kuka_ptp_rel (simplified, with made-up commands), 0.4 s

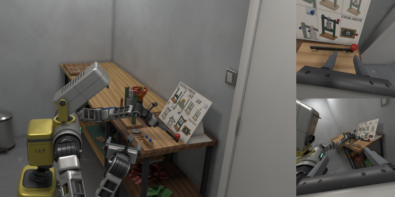R joints 7 50 48 124 -40 86 -17, 275 -269 1110, 25 97 -7, 95 -26 -15, 110. L joints 54 45 -43 101 -148 71 42, 621 262 915, 82 2 -58, 2 -100 -1, 50. Torso joints 295. Base. Camera 41 -1432 1746, 25 91 -34, 97 -24 7

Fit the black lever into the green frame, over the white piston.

L: PTP_REL {A1 3.94, A2 -9.02, A3 -2.90, A4 -11.65, A5 -2.73, A6 -2.04, A7 -1.65}
